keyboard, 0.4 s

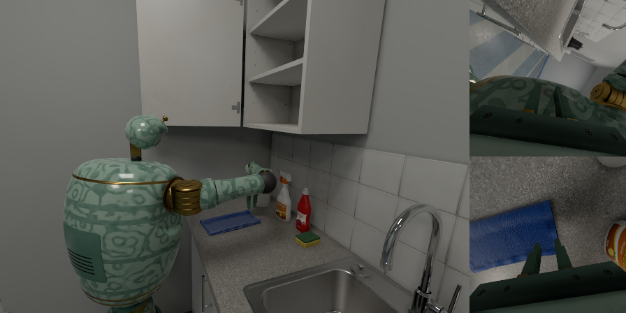R 106 483 1113, -1 100 -1, 90 1 43, 26. L -230 479 845, 43 26 -86, 29 -95 -14, 26. Camera 562, 0 18 98, 100 -2 0

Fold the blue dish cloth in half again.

R> f1 z10
